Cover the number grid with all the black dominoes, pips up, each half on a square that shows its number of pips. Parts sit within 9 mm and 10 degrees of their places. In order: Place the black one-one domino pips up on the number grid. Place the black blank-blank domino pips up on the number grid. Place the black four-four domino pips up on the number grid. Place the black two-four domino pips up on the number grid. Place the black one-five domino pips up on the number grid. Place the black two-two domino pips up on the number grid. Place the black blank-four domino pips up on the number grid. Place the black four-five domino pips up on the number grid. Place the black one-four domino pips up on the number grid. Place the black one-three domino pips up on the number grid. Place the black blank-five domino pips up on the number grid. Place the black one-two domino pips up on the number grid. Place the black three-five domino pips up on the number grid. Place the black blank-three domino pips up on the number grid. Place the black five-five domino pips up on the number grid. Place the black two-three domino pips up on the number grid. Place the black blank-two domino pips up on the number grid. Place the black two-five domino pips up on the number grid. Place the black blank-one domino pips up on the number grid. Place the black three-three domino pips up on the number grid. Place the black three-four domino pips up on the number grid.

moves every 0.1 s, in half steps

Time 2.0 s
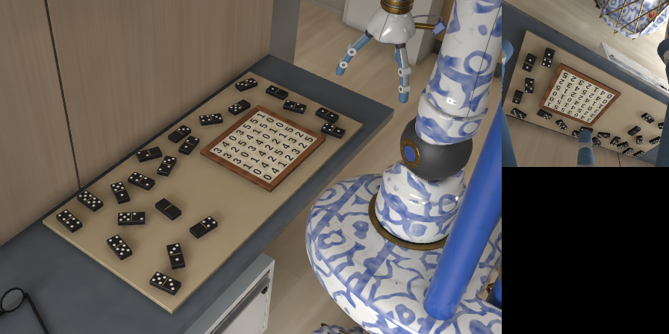C542 R572682524500600500441500419142t500418647i571541647m429541647e583581453

hold
hold
R498504508500508500500t500503500i497499500m503498500
R494508515500516500500t500509500i493496500m507496500
R492516523500526500500t500512500i490494500m510494500
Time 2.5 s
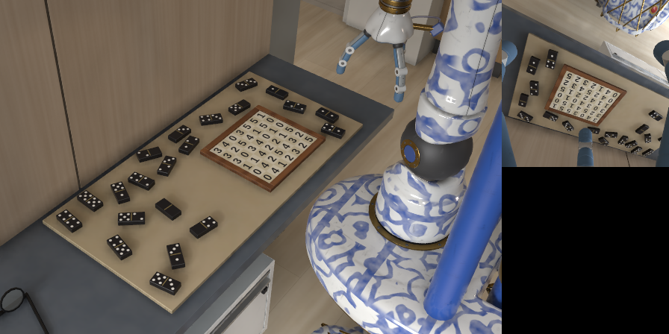C542 R572683526500600500437500423140t500422647i568539647m433539647e582581455

R491522529500534500500t500511500i491494500m509495500
R490530535500538500500t500508500i491495500m509495500
R489536537500540500500t500506500i491495500m509495500
R490542535502540501500t500505500i491495500m509495500
R488546535502540501500t500505500i491495500m509495500
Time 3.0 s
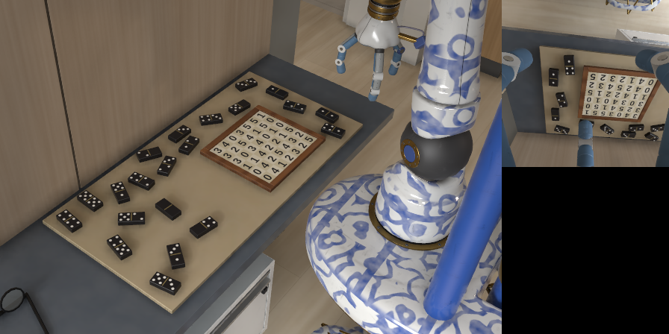C542 R569693535500600499412500452107t500436647i552530647m448530647e576583468

R488550535502538501500t500506500i491495500m509495500
R488552535500538500500t500507500i491494500m509494500
R490552535500540500500t500508500i490494500m510494500
R490552535503540499500t500508500i490494500m510494500
R488550535503538499500t500508500i490494500m510494500
